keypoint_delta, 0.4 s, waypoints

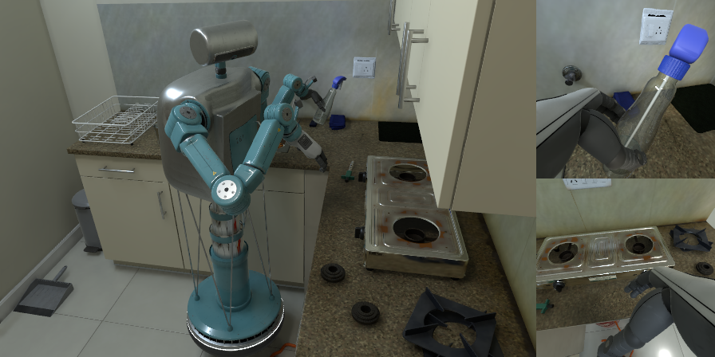R 118 639 1246, 10 76 64, 71 40 -58, 90, tips 15 -5 124, 21 99 125, 4 100 125. L 237 721 1930, 63 75 -17, -14 -11 -98, 53, tips 15 -11 125, 21 -79 125, 4 -79 125. Base. Camera 1762, -2 50 87, 100 4 0

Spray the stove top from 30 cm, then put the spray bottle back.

R527500545522445532516476534t500500500i500500500m500500500 L516466445442510471464519432t503472495i500518496m500510498 B500500500
